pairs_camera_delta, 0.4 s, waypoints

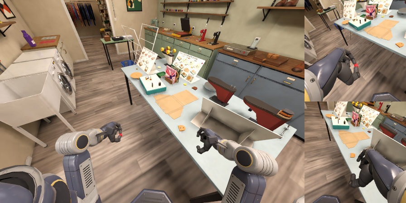R 222 203 509, -39 58 72, 29 -66 69, 29, tips 16 17 107, 16 77 107, 6 43 74, -10 40 66, -21 39 59. L -167 181 537, 39 64 66, 12 68 -73, 2, tips 19 -34 106, 20 -58 108, 7 -45 63, -10 -43 56, -22 -42 50. Base. Camera 737, 0 -73 -69

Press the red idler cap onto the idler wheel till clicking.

R: position x=+1 y=+0 z=+0 rotation rx=+0.0 ry=-0.1 rz=+0.1 grip=+1 thumb thumb_x=+0 thumb_y=+0 thumb_z=+0 index index_x=-1 index_y=+0 index_z=+0 middle middle_x=+0 middle_y=+0 middle_z=-1 ring ring_x=+0 ring_y=+0 ring_z=+0 little little_x=+0 little_y=+0 little_z=-1 | L: position x=+1 y=+0 z=-1 rotation rx=+0.1 ry=-0.1 rz=+0.0 grip=-2 thumb thumb_x=+1 thumb_y=-7 thumb_z=-3 index index_x=+1 index_y=+8 index_z=-4 middle middle_x=+0 middle_y=+0 middle_z=+0 ring ring_x=+0 ring_y=+0 ring_z=+0 little little_x=+0 little_y=+0 little_z=+0 | base forward=+54 left=+80 turn_left=-5.1
